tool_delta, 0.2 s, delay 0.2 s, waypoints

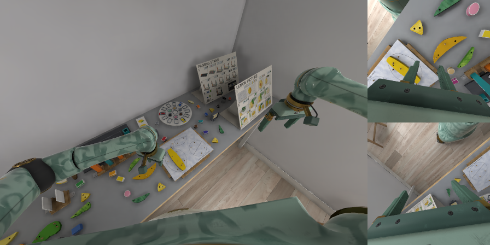R 380 404 316, 0 100 0, -99 0 -14, 110. L -137 573 234, 1 100 0, -95 1 32, 47. Base. Head -8 50. Camera 667, 0 77 64, 100 0 0

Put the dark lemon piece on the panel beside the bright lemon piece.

R500500500500500500500 L525525506501501537500 B500500500 E499500
